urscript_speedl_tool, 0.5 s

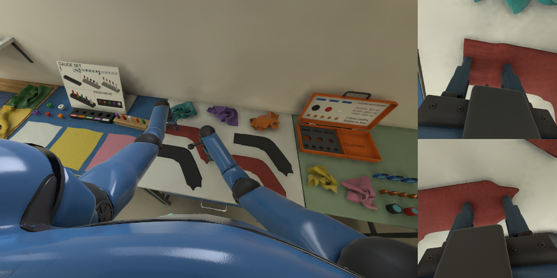R -8 829 411, 0 100 0, 42 0 -91, 51. L -241 829 601, 2 100 9, 98 0 -18, 51. Base. Head 10 58. Camera 1644, 0 85 53, 100 0 0

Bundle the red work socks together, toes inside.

speedl(in_tool([0.000, 0.000, 0.000, 0.00, 0.00, 0.00]), a=5) # right
rq_move(125) # right
speedl(in_tool([0.000, 0.000, 0.000, 0.00, 0.00, 0.00]), a=5) # left
rq_move(119) # left
set_base([0.000, 0.000, 0.000])
set_head([0.00, 0.00])
